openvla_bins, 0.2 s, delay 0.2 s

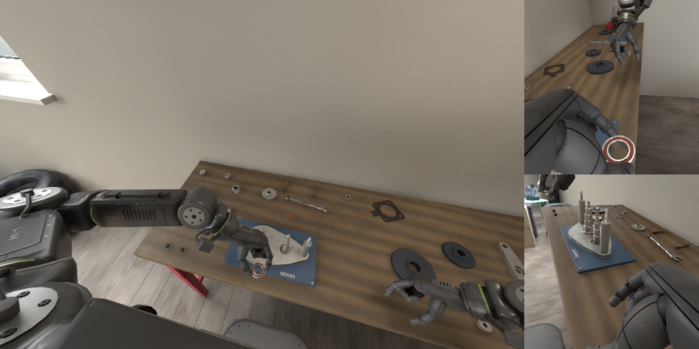R 325 307 425, -49 79 38, -53 -61 58, 31, tips 13 10 104, 13 69 105, 5 37 62, -8 34 55, -18 33 50. L -8 220 427, 16 96 22, -96 20 -19, 18, tips 13 -18 104, 13 -58 106, 5 -38 52, -8 -36 47, -18 -35 43. Base. Camera 1427, 0 -69 -72

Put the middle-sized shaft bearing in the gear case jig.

128 128 128 128 128 128 97 128 128 128 128 128 128 128 128 128 128 128 128 128 128 128 139 114 133 128 129 129 8 128 128 128 128 128 128 128 128 128 128 128 128 128 128 128 128 128 128
